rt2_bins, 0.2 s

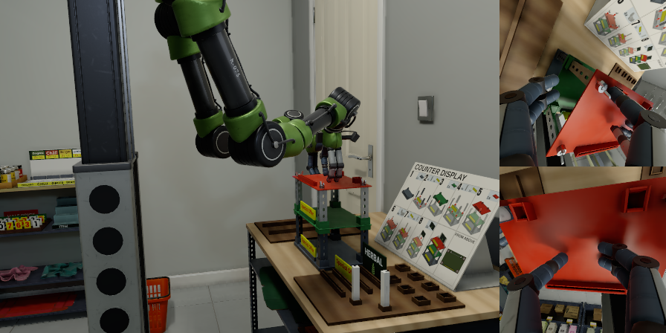R 498 158 259, 1 16 -99, 0 -99 -16, 42, tips 0 -30 145, 12 29 147, -12 29 147. L 543 293 237, 20 -39 -90, 41 -80 44, 68, tips 0 44 145, 12 -41 147, -12 -41 146. Base. Camera 23 -1069 474, 18 97 -14, 98 -19 -3

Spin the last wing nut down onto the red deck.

0 128 128 128 128 128 128 153 128 128 128 128 128 127 128 128 128 124 129 128 128 128 128 144 128 128 128 128 128 128 128 128 128 128 128 128
